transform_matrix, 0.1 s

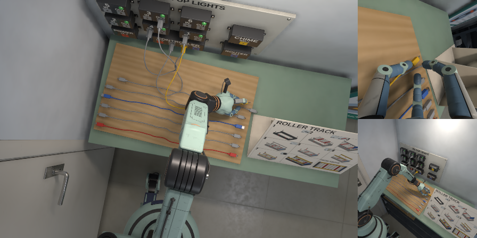R 550 -225 913, 23 -75 -62, -74 -55 39, 27, tips 0 -21 147, 18 10 147, -19 11 147. Base. Camera 347 27 2015, 8 -1 -100, 17 -98 2
matrix: 0.630 -0.741 0.234 0.550 -0.369 -0.551 -0.749 -0.225 0.683 0.385 -0.620 0.913; gripper: 0.027; thumb: 0.000 -0.021 0.147; index: 0.018 0.010 0.147; middle: -0.019 0.011 0.147
base: 0.000 0.000 0.000

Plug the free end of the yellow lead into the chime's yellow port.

matrix: 0.623 -0.750 0.221 0.552 -0.380 -0.538 -0.753 -0.222 0.683 0.385 -0.620 0.908; index: 0.018 0.010 0.146; middle: -0.018 0.011 0.147
